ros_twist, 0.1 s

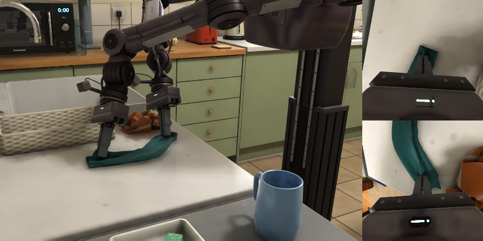R 425 -47 876, 11 47 -88, 26 -87 -43, 3. L 632 29 878, 36 39 -85, 21 -92 -33, 3. Base. Camera 847 890 1258, -43 -85 -32, -90 44 2

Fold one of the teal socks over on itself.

right_twist: {linear: {x: 0.000, y: 0.000, z: 0.000}, angular: {x: 0.00, y: 0.00, z: 0.00}}
right_gripper: {position: 0.019}
left_twist: {linear: {x: 0.000, y: 0.000, z: 0.000}, angular: {x: 0.00, y: 0.00, z: 0.00}}
left_gripper: {position: 0.019}
cmd_vel: {linear: {x: 0.000, y: 0.000}, angular: {z: 0.00}}
